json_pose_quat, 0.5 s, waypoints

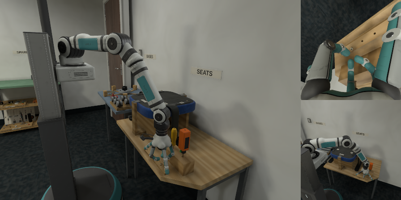R 394 -502 55, 0 -2 -100, 100 0 0, 19, tips 0 -17 132, 113 -36 129, 10 14 132, -10 14 133, -112 -36 130. Base. Camera -3 -1123 608, 45 84 -30, 88 -47 1
{"arm": {"position": [0.394, -0.502, 0.055], "rotation": [0.009, 0.708, 0.706, -0.007], "gripper": 0.019, "thumb": [0.000, -0.017, 0.132], "index": [0.113, -0.036, 0.129], "middle": [0.010, 0.014, 0.132], "ring": [-0.010, 0.014, 0.133], "little": [-0.112, -0.036, 0.130]}, "base": [0.000, 0.000, 0.000]}

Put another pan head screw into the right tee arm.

{"arm": {"position": [0.395, -0.502, 0.013], "gripper": 0.018, "thumb": [0.000, -0.017, 0.131], "index": [0.112, -0.036, 0.129], "middle": [0.010, 0.013, 0.133]}}
